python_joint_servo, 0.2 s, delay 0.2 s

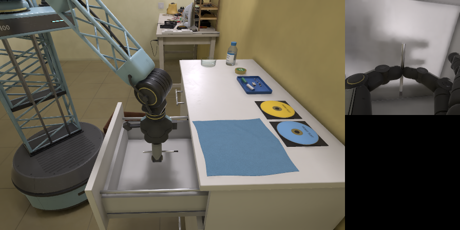R joints 8 75 26 73 -28 44 -112, 817 132 697, -11 10 -99, -70 70 15, 0, tips 0 -13 158, 30 100 173, 0 10 160, -30 100 173. Torso joints 560. Camera 1220 -219 1216, -57 60 -56, 73 69 0
arm.servo_j([0.134, 1.305, 0.456, 1.266, -0.483, 0.776, -1.962])
arm.gripper.move(0.000)
arm.move_thumb(0.000, -0.013, 0.158)
arm.move_index(0.030, 0.100, 0.173)
arm.move_middle(0.000, 0.010, 0.160)
arm.move_ring(-0.030, 0.100, 0.173)
torso.move(0.560)

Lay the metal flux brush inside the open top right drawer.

arm.servo_j([0.112, 1.427, 0.434, 1.176, -0.503, 0.729, -1.972])
arm.move_thumb(0.000, -0.010, 0.157)
arm.move_middle(0.000, 0.005, 0.157)
